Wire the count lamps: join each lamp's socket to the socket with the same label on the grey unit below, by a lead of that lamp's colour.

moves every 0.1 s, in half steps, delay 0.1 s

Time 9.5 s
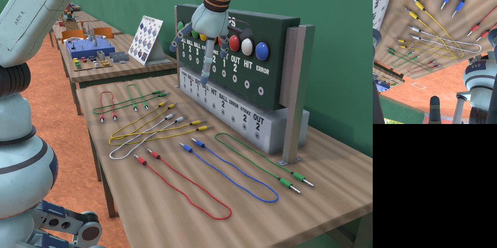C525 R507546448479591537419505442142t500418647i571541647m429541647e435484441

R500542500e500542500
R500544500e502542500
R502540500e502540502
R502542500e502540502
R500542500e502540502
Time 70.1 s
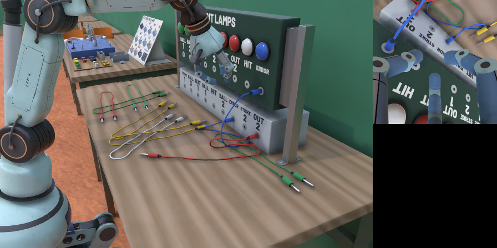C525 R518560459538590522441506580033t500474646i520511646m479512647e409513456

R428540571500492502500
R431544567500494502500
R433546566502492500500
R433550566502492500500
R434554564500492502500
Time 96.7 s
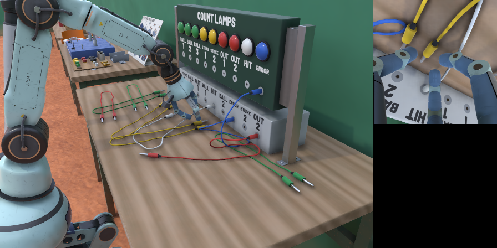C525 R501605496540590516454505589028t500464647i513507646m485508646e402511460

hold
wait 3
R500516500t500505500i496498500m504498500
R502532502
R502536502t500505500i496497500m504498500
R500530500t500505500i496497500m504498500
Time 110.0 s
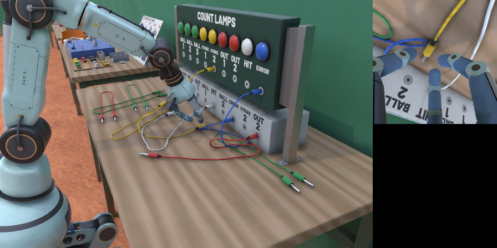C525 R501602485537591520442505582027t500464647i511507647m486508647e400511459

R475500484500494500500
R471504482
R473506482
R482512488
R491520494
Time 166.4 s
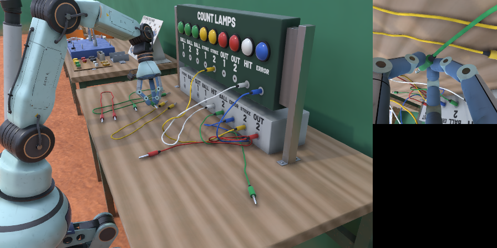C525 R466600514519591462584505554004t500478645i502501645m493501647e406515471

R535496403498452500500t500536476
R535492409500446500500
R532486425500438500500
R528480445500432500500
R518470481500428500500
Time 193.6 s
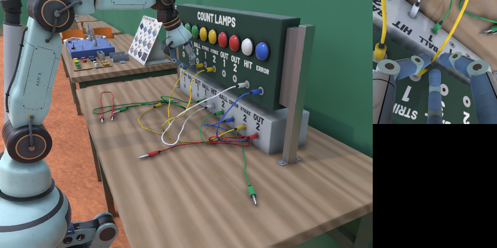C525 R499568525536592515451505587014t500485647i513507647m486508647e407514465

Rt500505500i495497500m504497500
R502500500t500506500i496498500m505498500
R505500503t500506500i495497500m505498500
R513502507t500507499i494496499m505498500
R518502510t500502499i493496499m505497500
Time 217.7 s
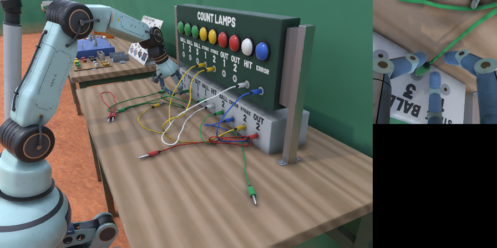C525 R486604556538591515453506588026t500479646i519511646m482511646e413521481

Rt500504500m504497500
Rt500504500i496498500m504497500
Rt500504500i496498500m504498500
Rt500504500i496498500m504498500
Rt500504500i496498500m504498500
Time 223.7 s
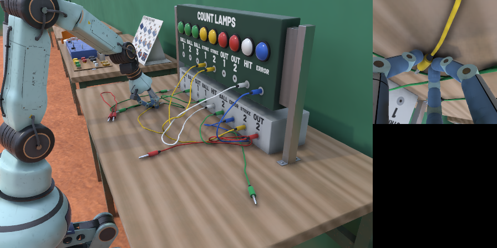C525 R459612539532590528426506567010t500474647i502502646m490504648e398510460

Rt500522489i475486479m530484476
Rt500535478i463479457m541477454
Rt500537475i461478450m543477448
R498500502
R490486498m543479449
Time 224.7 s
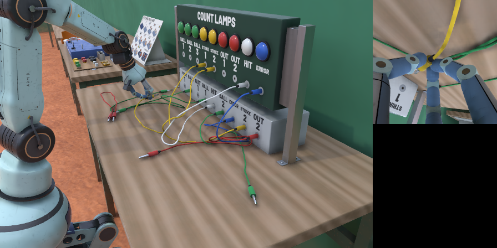C525 R453599537532590528426505567004t500479644i501501645m492501647e392508451

R504434560500522502500t500533478i463478454m543479451
R512450578500524500500t500535477i462477451m544479448
R517474585500526500500t500534477
R520498580500526498500
R528538561500522498500
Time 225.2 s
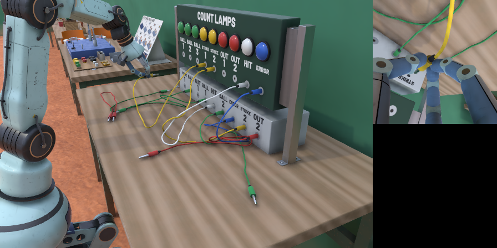C525 R454583553537591521442505581004t500479644i501501644m492501647e398510461

R536570544500514500500t500532479i463478455m542479452
R539580529500506500500
R535574518t500534477i462477451m543479448
R527554510502500498500
R517534508
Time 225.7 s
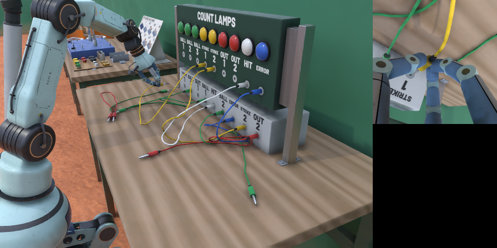C525 R463599564539591515452506587004t500479644i500501644m492501647e405517479

R509518504t500532479i464478455m542480452
Rt500527485i468480465m539482462
Rt500524487i470482470m536483467
hold
R502500502
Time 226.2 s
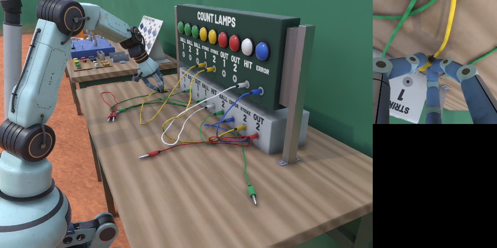C525 R466604565539591516452505587004t500479644i501501644m492501647e407518481

R512498509500500502500
R527496516
R536496522498500502500
R540496523498498502500
R537498520
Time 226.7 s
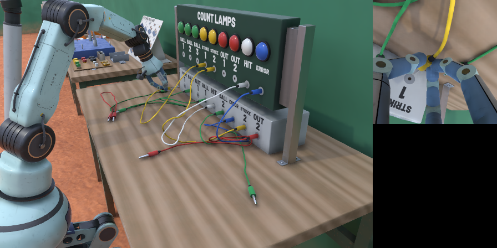C525 R471603568538591515452505587004t500479644i501501645m492501647e409521485

R532502515
R526504514
R520504512
R516502510
R513500507
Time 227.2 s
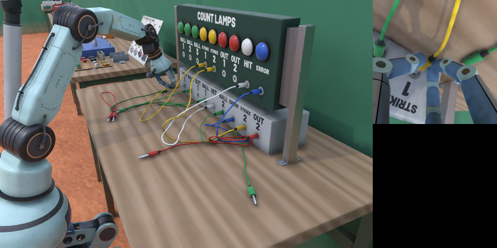C525 R479603573538591515451506587004t500479644i501501645m492501647e414526490

R507500504
hold
hold
R508498502
R513498505
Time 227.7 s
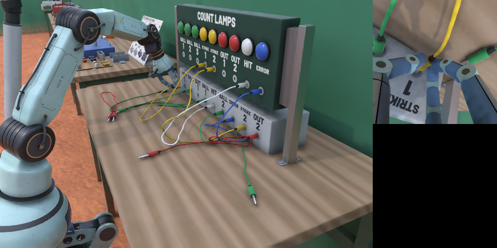C525 R481604574538591516451506587004t500479644i501501645m492501647e414527491

R513500507
R513500507t500528484i467480463m539481461
Rt500531480i464479457m541480455
Rt500534477i461477450m543479448
R506500501i462477451
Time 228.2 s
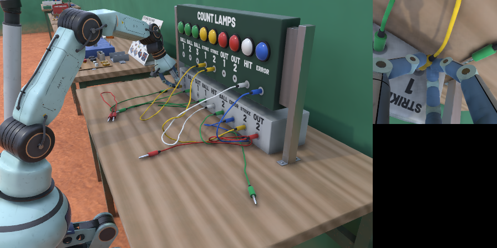C525 R483603575537591515451505587004t500479644i501501645m492501647e416528493

hold
hold
R506500501
R509500504t500533478
hold
Rm543479449
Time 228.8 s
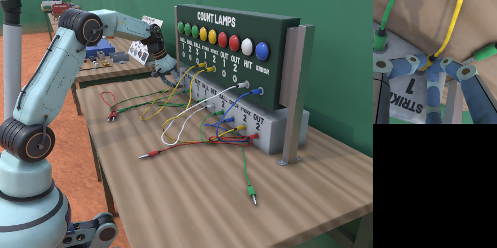C525 R483604575537591515451505587003t500480644i501501645m493501647e416529493

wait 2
R504498501t500518491i476486479m527487479
R502500500t500499500i499500500m501500500
R502500498t500498500i502501500m498501500
R501500496t500496500i503501500m497502500
R491502492500500500500t500492501i511505500m491506499
R481502486t500490502i519509500m489508499
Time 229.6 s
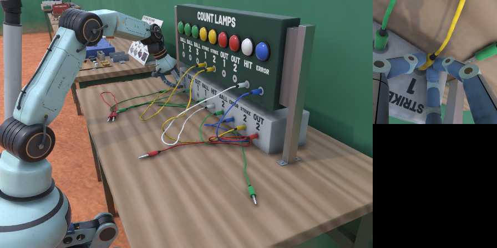C525 R484603575538591516451505587010t500477644i504504646m490503648e416528493

R477500485t500495502i521509500m491508500
R480500490t500501501i511506500m495505500
R489502496t500506501i503502501
R496500499t500507501i498499501
Ri498499501m500501500
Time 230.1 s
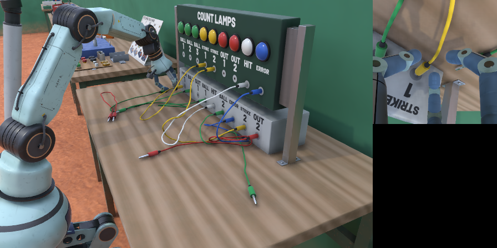C525 R479604572538591516451505587035t500472646i522513646m480511647e413525489

Rt500502500
Rt500506500i496498500m505498500
Ri495497500
R502502500t500506500
Rt500506500i495497500m505497500
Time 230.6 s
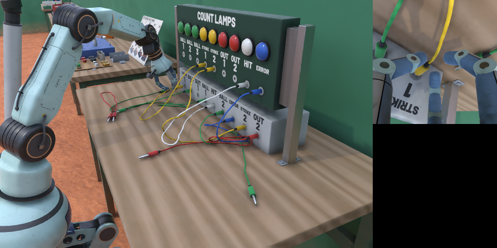C525 R479604572538591516451505587025t500480647i518511647m482510647e413525489

R502500500t500506500i495497500m505497500
Rt500506500i495497500m505497500
Rt500506500i495497500m505497500
Rt500501500i495497500m505497500
Rt500500499i495497500m505497500
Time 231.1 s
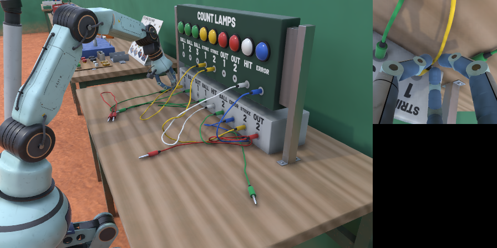C525 R479604572538591516451505587010t500487648i511507647m489506647e414525489

Ri494497500m505497500
R502500502i494497499m505497499
R507500504i494496499m501499499
R515500505i493496498
R521502508t500507497i490494494m509495495
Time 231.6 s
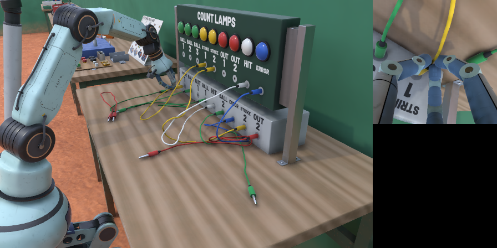C525 R479604572538591516451505587003t500486647i507504648m494504647e414526490

R524502511
R526502512i488494492
R528504512t500508497i486494492m507493496
R522504511t500509496i485493491m507492495
Rt500510495i484493490m508491494
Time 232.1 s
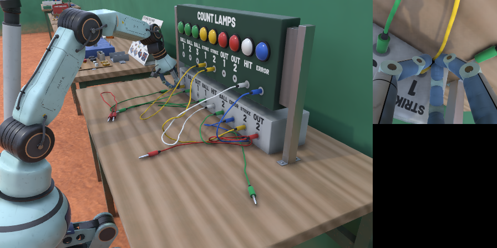C525 R484603574537592515451505587003t500487647i509503649m498505646e416528492

Ri483492489m509491493
Rt500511495i482491489m510490493
Rt500511495i481491489m510491493
R505504503t500506497i488495492m503495496
R500504500t500497499i501503496m490502500
R498504500t500490500i510508498m482507501
R492500498t500489501i512508499m482507502
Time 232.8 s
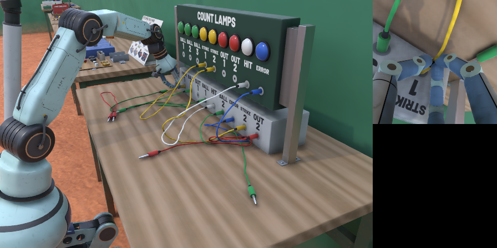C525 R484604574538591515452505587003t500487646i509504648m498505645e416528492

R481490492t500490501i511507501m484506502
R468476485t500497500i505503500m493503501
R448460475
R431448467500502500500
R421446459500508500500
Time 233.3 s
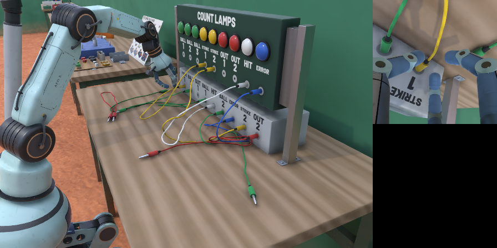C525 R477599571538591516451505587032t500476646i521512646m479512647e412523487

R425454458500518502500
R440468463498542502500
R458482469498564500500
R468492475498572500500
R472496476500576500500
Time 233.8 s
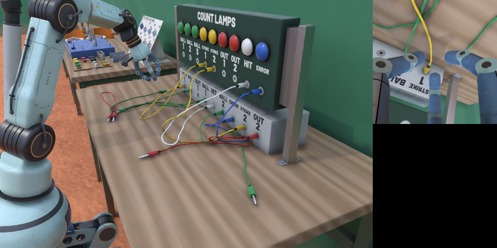C525 R459588560541591504479505598032t500476646i520512646m479512647e403516478

R473500474500576500500
R475500474498574500500
R475502472498576500500
R478504471498574500500
R478506469498574500500
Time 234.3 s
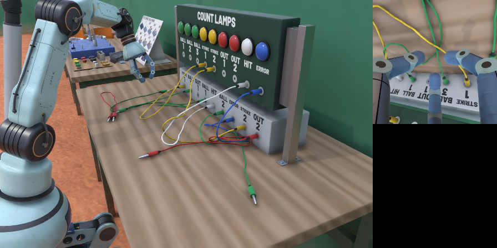C525 R452588552534591476548505588032t500476646i520512646m479512647e404519485

R476506468498574500500
R476508468498574498500
R478510467498574498500
R478512467500576500500
R478514467500574500500
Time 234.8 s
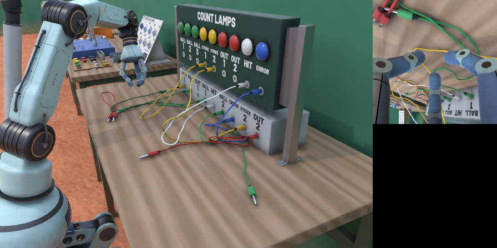C525 R445590543511591459593505535032t500476646i521512646m479512647e407522488

R479518465500574500500
R481520465500574500500
R480524467498574500500
R482530470498570502500
R485532472500562500500
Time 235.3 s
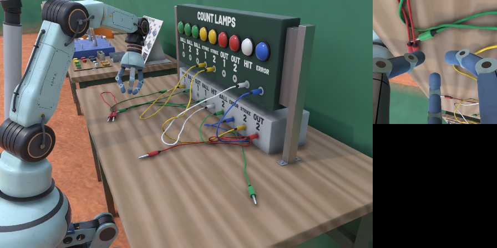C525 R438595533482591462594505466032t500476646i521512646m479512647e409520483

R488534479500550500500
R493534486500532500500
R497530493500514500500
R498518498
hold
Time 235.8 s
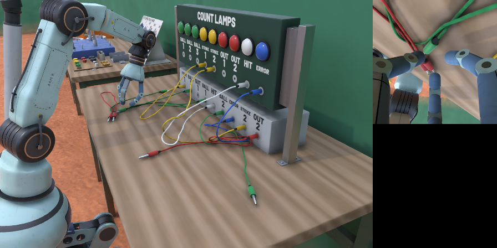C525 R435604529468590472573505432032t500476646i521512646m479512647e410519478

hold
hold
Rt500488500i491495500m507496500
hold
hold
hold
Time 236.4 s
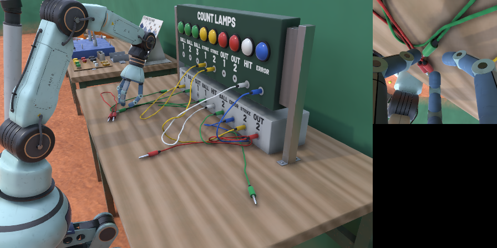C525 R435605529468590472574505432030t500468647i515509647m483510647e410519479

Ri499499500
hold
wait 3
R500512498500506500500
R498522498500510500500
R498526498
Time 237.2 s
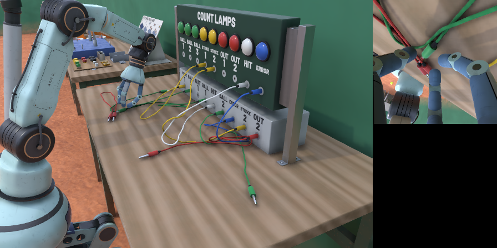C525 R435607529467590473572505430028t500464646i512507646m486508647e410519479

R500524500
R500518500
R500510500
R500506500
Ri502501502
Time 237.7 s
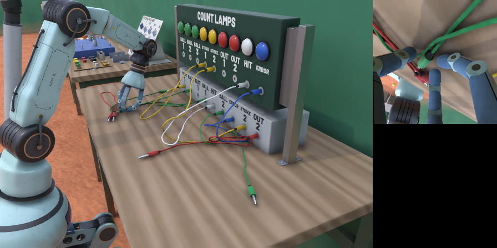C525 R435611529467590473571505429026t500464646i510506645m486508647e411520480

Ri504502504
Ri507503505
Rt500505500i498499501m504497500
R496506497500498500500i497498501
R496508497500494500500m504497500
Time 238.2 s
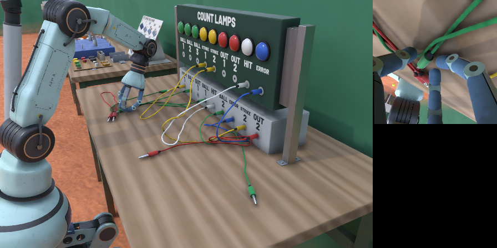C525 R435611529467591473571505429022t500466646i508505646m487507647e411520480

R496508497t500505500i498498501m505498500
Ri499499501m505498500
R498506500t500504500m506497499
Rt500505500m506497499
Rt500505500i498498501m507496498
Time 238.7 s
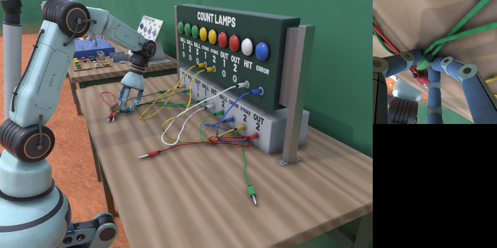C525 R434612528467591473572506431012t500471647i503502645m491505648e411520480

Rt500505500m508496498
Rt500506500m509496498
Rt500504499
Rt500518492i482490486m525488482
R500508498t500533482i466481466m541479460
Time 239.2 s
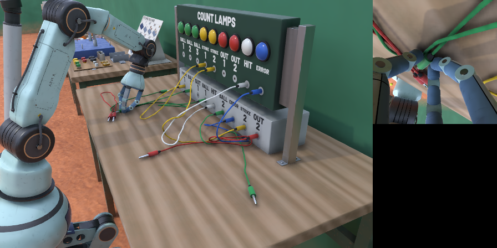C525 R434612528467591473572506431009t500474647i502500647m491503650e411520480

Rt500541472i458477445m548475439
Ri459477447m547477442
Rt500538474
hold
R498504500
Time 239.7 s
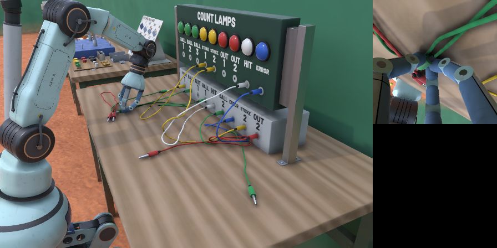C525 R434612528467591473572505431004t500478645i499500645m491500649e411520480

R498502500
hold
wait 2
R502498502
R507494506
R514494511t500535477i462477452m547478446
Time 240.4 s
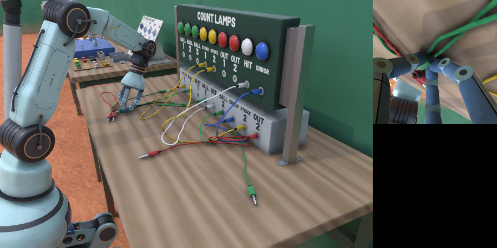C525 R434612528467591473572505431004t500478645i499500645m491500649e411520480

R521492517t500531482i466480462m543480456
R525486519500494500500t500528485i468481467m540482462
R527476518500488500500
R530464514500480500500
R531450510500474500500
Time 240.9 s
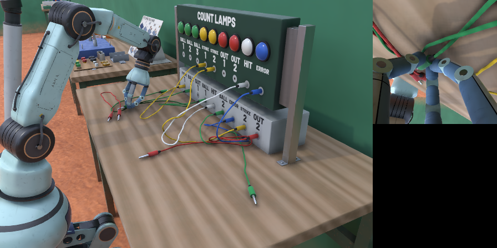C525 R440608533469591471575505434005t500478645i500500645m491500649e414522483

R527444506500472500500
R524446501500472500500t500530483i467480464m542481459
R515466499500482500500t500533480i464479458m545479452
Rt500536476i461477451m547478445
R500500500t500538475i460477448m548478442
